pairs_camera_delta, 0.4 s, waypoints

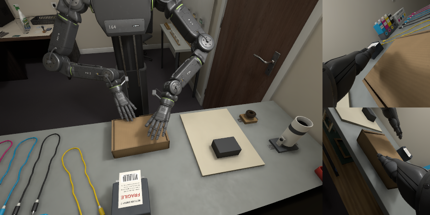R -188 19 863, -2 72 69, 57 58 -59, 26, tips 46 87 63, 23 120 81, 3 131 83, -15 122 82, -34 103 71. L -24 99 734, -20 86 47, 27 -41 87, 25, tips 47 -87 63, 22 -120 81, 4 -128 85, -15 -122 82, -34 -103 71. Base. Camera 650, 0 -73 -68

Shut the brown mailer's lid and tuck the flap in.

R: position x=-3 y=-14 z=-15 rotation rx=+0.8 ry=-0.5 rz=+0.1 grip=-2 thumb thumb_x=-1 thumb_y=+0 thumb_z=+0 index index_x=+0 index_y=+0 index_z=+0 middle middle_x=+1 middle_y=-4 middle_z=+5 ring ring_x=+0 ring_y=+0 ring_z=+0 little little_x=+0 little_y=+0 little_z=+0 | L: position x=+2 y=-3 z=+1 rotation rx=+0.5 ry=+0.3 rz=+0.1 grip=-1 thumb thumb_x=+0 thumb_y=+0 thumb_z=+0 index index_x=+0 index_y=+0 index_z=+1 middle middle_x=+0 middle_y=+0 middle_z=+0 ring ring_x=+0 ring_y=+0 ring_z=+0 little little_x=+0 little_y=+0 little_z=+0 | base forward=+0 left=+0 turn_left=+0.0
